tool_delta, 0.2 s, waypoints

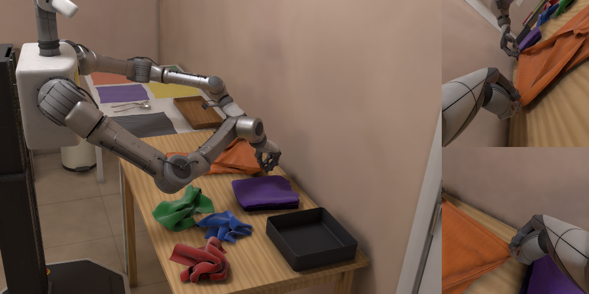R 192 914 1705, -14 97 21, 92 5 39, 0, tips 19 49 132, 24 58 134, 6 60 135, -11 55 132. L 119 924 1980, 34 94 -10, -47 26 84, 0, tips 18 -45 132, 24 -61 135, 7 -60 135, -11 -57 132. Base. Camera 1747, 2 44 90, 100 -4 0

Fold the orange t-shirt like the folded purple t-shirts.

R508504496496495501500t500508497i499492497m500497499r500501500 L500500500t500491496i499508497m500502498r500499500 B500500500
